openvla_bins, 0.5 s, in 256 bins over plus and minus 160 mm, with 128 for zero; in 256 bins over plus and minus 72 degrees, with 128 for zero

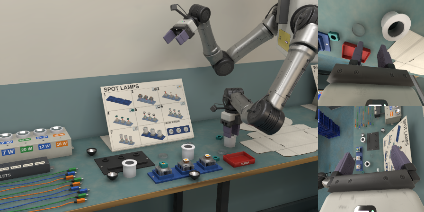R 63 -286 1685, -67 70 -23, -49 -18 85, 94. L 323 121 1752, -1 95 31, 79 -18 58, 39. Base. Camera 746, 1 -95 -31

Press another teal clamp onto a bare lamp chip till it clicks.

128 128 128 128 128 128 255 113 110 211 128 103 120 105 128 128 128
